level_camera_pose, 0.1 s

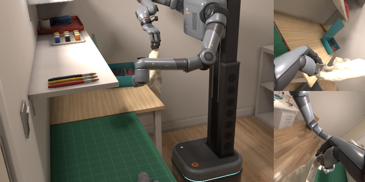R 87 441 1762, 8 99 -14, 38 -16 -91, 0, tips 14 46 120, 24 53 123, 6 58 125, -13 51 121. L 11 592 1640, 54 27 80, 82 -40 -42, 0, tips 16 -46 121, 24 -56 124, 6 -56 124, -13 -51 121. Base. Camera 1581, -2 38 93, 100 6 0
R522610690508599486538484409000t500500500i500500500m500500500r500500500 L503648660554527580582460458000t500500500i500500500m500500500r500500500 B500500500

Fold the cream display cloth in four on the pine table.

R523611689507599486534484407000t506516493i499490495m500493497 L502647658553535577584469456000t504483492i499514494m500505498
